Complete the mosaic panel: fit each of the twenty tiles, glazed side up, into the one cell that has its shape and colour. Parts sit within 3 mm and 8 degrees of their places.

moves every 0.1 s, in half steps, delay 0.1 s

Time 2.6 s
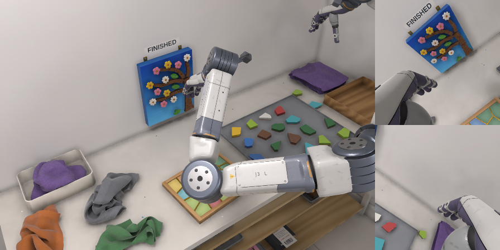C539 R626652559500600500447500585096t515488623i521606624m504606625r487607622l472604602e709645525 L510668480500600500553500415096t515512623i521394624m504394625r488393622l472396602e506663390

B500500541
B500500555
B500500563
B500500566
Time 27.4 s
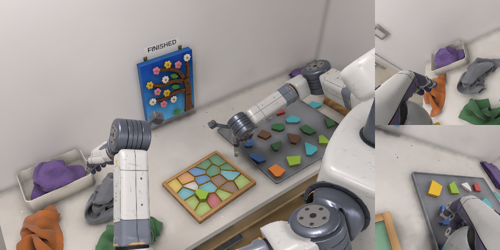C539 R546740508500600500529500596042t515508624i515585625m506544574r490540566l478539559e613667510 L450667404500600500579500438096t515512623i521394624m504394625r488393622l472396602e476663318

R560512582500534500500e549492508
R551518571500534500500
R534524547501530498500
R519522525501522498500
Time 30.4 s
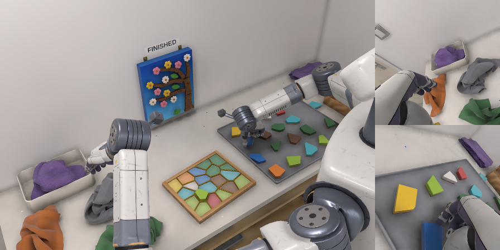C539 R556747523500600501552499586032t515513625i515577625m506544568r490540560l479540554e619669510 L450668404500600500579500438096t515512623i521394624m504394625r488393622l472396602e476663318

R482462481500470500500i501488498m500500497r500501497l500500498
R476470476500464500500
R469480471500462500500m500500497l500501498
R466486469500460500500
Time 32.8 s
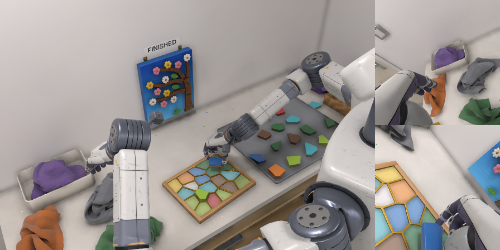C539 R517740484500600500412500547033t515513625i515577625m506545563r490542556l478542551e607661510 L450668404500600500579500438096t515512623i521394624m504394625r488393622l472396602e476663318

R467502467499460502500
R466504466499460502500e471486495
R466508469500462500500
R468510470500462500500
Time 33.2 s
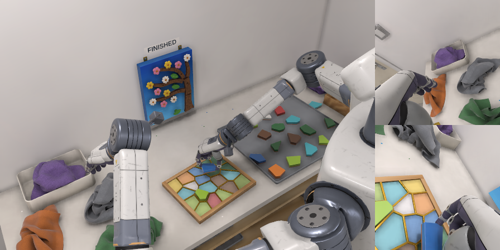C539 R510741477499600500402499521033t515513625i515577625m506545563r490542556l478542551e602658509 L450667404500600500579500438096t515512623i521394624m504394625r488393622l472396602e476663318

R476514476500468500500
R485516483500476500500
R492512491500486500500
hold
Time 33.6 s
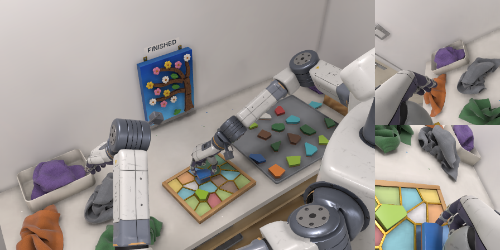C539 R507744474500600500400500503033t515513625i515577625m506545563r490542556l478542551e597658507 L450668404500600500579500438096t515512623i521394624m504394625r488393622l472396602e476663318

hold
R500500500
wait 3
R496512502500498500500
R495522503
R496524502498498499500
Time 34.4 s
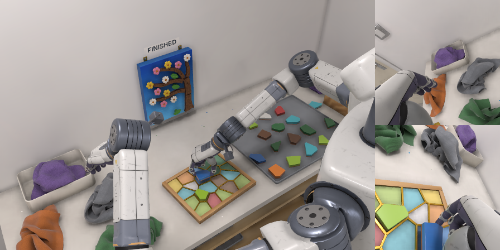C539 R506745474500600500400500502033t515513625i515577625m506545563r490542556l478542551e596659507 L450667404500600500579500438096t515512623i521394624m504394625r488393622l472396602e476663318

R499518502t501510499i501491499r500501500
Rt500503500i500497500r500501500
Rt500499500i500501500r500499500
Rt500497500i500503500r500499500
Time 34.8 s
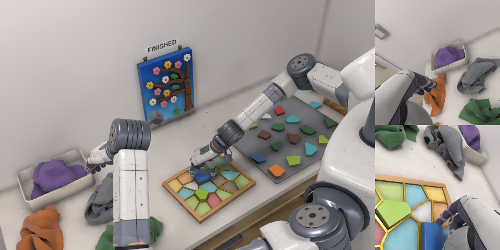C539 R506748474500600499400500501034t515513625i515578626m506545563r490543556l478542551e595660506 L450668404500600500579500438096t515512623i521394624m504394625r488393622l472396602e476663318

Rt500495500i500505500
Ri500506500m500499505r500498503l501498502
Rt500499500i500504500m500499506r500499506l500499503
Rm500500506l501498506
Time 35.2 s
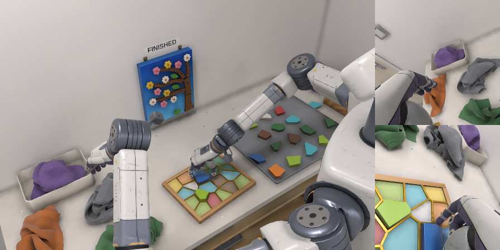C539 R506748474500600499400500501041t515508625i515583626m506544565r490541558l478541552e595660507 L450668404500600500579500438096t515512623i521394624m504394625r488393622l472396602e476663318

R500498500m500500506r500500503
R500488500m500500505r500500502l500500503
R503476502m500499504r500500502l500500502
R524462508500508500500r500500502l500500502e527476514
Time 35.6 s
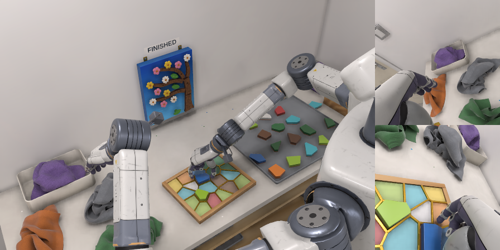C539 R506747474500600500400500501040t515509625i515584626m506544573r490540563l479540557e596659507 L450668404500600500579500438096t515512623i521394624m504394625r488393622l472396602e476663318

R551460519500518500500r500500503e557480522
R582470531500526500500t500504500i501495500m500500499r500500501e584488525
R602484539500532500500t500499500i501500500m500500501r500500501
R610494541500534500500t500504500i501496500m500501500
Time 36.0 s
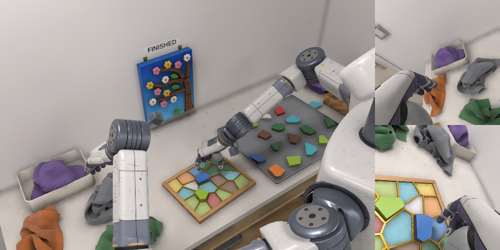C539 R517740479500600500401500515037t515511625i515582626m506543573r490540565l479539559e611656511 L450668404500600500579500438096t515512623i521394624m504394625r488393622l472396602e476663318

R612500542500534500500t500499500i500501500m500500501
R612502542500534500500
R610502541501534498500t500499500e605494496
R609500542501534498500e604488490
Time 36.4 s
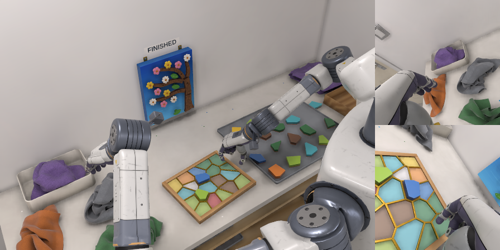C539 R540740487499600500408499538037t515510625i515582626m506543575r490540566l479539559e634657512 L450668404500600500579500438096t515512623i521394624m504394625r488393622l472396602e476663318

R609500542498534499500e605486483
R611502543498534499500i500501500e604488475
R610502541500534500500e600482469
R610500541501534498500
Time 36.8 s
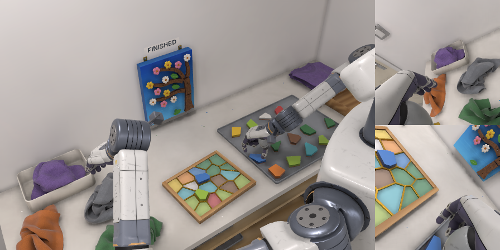C539 R562740496499600500419500559038t515511625i515583626m506543575r490540566l479539559e656654507 L450667404500600500579500438096t515512623i521394624m504394625r488393622l472396602e476663318

R610500541500534497500
R609500542498534499500
R609500542500534500500
R611500543500534500500
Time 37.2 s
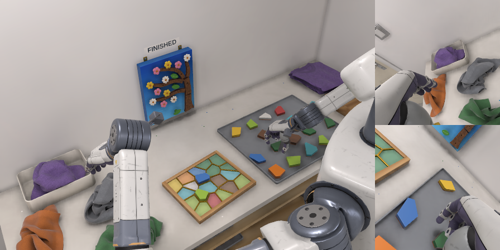C539 R585740504499600500436500577038t515510625i515583626m506543575r490540566l479539559e674649498 L450668404500600500579500438096t515512623i521394624m504394625r488393622l472396602e476663318

R610500541500534500500
R612500542501534498500e566470442
R612502542501534498500e560474440
R609502542500534500500e555476439
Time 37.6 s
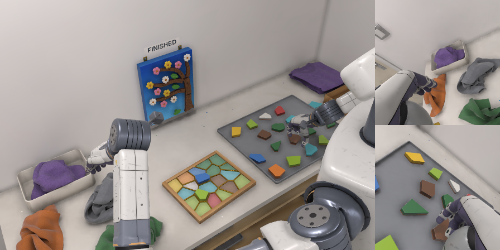C539 R607740513500600500456500590038t515510625i515583626m506543575r490540566l479539559e688642486 L450668404500600500579500438096t515512623i521394624m504394625r488393622l472396602e476663318

R606504543500534500500
R599512539500534500500
R584518533500534500500
R557524522501530498500
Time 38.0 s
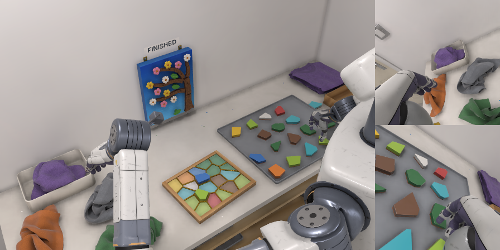C539 R628741521499600500478500598038t515510625i515583626m506543575r490540566l479539559e695639477 L450667404500600500579500438096t515512623i521394624m504394625r488393622l472396602e476663318

R527522511501522498500
R509516505498512499500
R502506501500506500500
hold
